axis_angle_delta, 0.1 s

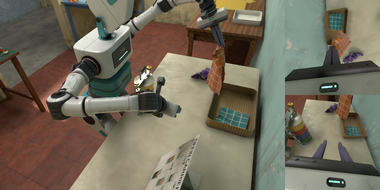R 506 -237 228, 14 69 -71, 98 -20 0, 49. L 641 135 361, 47 2 -88, -88 -10 -46, 3. Base. Camera 661 -837 855, -33 67 -66, 92 39 -6

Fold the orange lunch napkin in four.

right position: 0.0 0.0 0.0
left position: 2.0 0.6 -0.4; rotation: 0.21 -0.41 -0.89 4.5; gripper: 0.0
base: 0.0 0.0 0.0
